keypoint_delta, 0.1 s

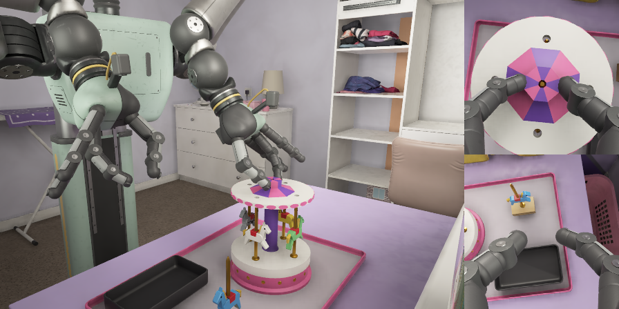R -129 128 446, 48 77 -42, -67 1 -74, 26, tips 0 -23 145, 23 101 131, 0 21 147, -23 101 131. L 70 181 590, 50 81 -31, -58 5 -81, 26, tips 0 23 144, 23 -93 137, 0 -20 146, -23 -93 137. Camera 373, 0 23 97, 100 0 0

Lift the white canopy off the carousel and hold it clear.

R500500500497500497503500504t500499500i500502498m500500500r500502498 L499487501509500511492501487t500490496i500504503m500515495r500507504
